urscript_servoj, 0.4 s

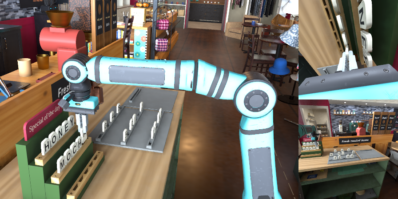R joints -27 8 83 -4 89 93, 670 293 152, 2 -6 -100, 91 41 0, 7. Base. Camera -20 912 624, 52 -77 -36, -82 -57 5
servoj([-0.4716, 0.1352, 1.4528, -0.0684, 1.5584, 1.6255])
rq_move(239)
set_base([0.000, 0.000, 0.0000])

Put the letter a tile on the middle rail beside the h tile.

servoj([-0.4675, 0.1297, 1.4734, -0.0530, 1.5285, 1.6229])
rq_move(255)
set_base([0.000, 0.000, 0.0001])
